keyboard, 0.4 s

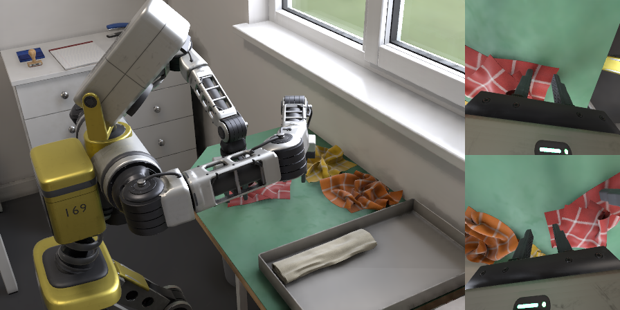R 127 814 1264, 0 100 0, -99 0 13, 40. L -33 857 1244, 0 100 0, -98 0 -18, 39. Base. Camera 875, -3 50 86, 100 5 0

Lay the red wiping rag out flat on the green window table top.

L> f6
